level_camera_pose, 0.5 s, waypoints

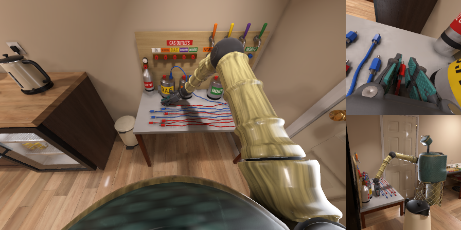R -77 655 784, -82 57 6, 8 0 100, 19. Base. Camera 686, 0 72 69, 100 0 0
R481664446418557506508500600019 B500500500

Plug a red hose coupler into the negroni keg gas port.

R482654443418557504503497600000
